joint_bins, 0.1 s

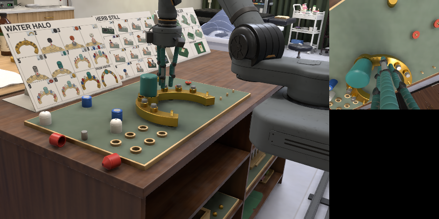R joints -7 31 38 89 -17 62 -58, 588 -151 77, -1 0 -100, 28 -96 0, 26. Torso joints 704. Base. Camera -78 850 426, 52 -78 -35, -82 -56 4

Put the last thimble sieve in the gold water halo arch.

129 127 126 127 127 131 127 63 128 128 128 128
